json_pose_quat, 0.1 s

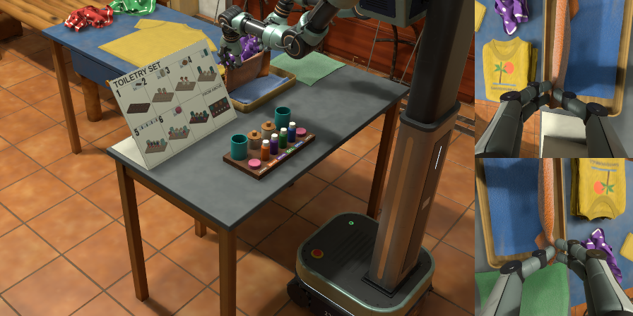R 624 -96 131, 25 25 -93, 97 1 26, 0, tips 0 -6 142, 12 9 146, -12 9 145. L 623 102 131, 26 -25 -93, -96 -1 -26, 2, tips 0 8 143, 12 -11 146, -12 -11 146. Base. Camera -670 1475 1117, 54 -59 -60, -73 -68 1
{"right": {"position": [0.624, -0.096, 0.131], "rotation": [0.004, 0.681, 0.710, 0.181], "gripper": 0.000, "thumb": [0.000, -0.006, 0.142], "index": [0.012, 0.009, 0.146], "middle": [-0.012, 0.009, 0.145]}, "left": {"position": [0.623, 0.102, 0.131], "rotation": [0.004, -0.686, 0.705, -0.182], "gripper": 0.002, "thumb": [0.000, 0.008, 0.143], "index": [0.012, -0.011, 0.146], "middle": [-0.012, -0.011, 0.146]}, "base": [0.000, 0.000, 0.000]}

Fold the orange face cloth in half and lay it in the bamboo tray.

{"right": {"position": [0.627, -0.096, 0.138], "thumb": [0.000, 0.007, 0.135], "index": [0.012, -0.004, 0.140], "middle": [-0.012, -0.003, 0.140]}, "left": {"position": [0.627, 0.103, 0.135], "gripper": 0.000, "thumb": [0.000, -0.007, 0.136], "index": [0.012, 0.004, 0.140], "middle": [-0.012, 0.003, 0.140]}}
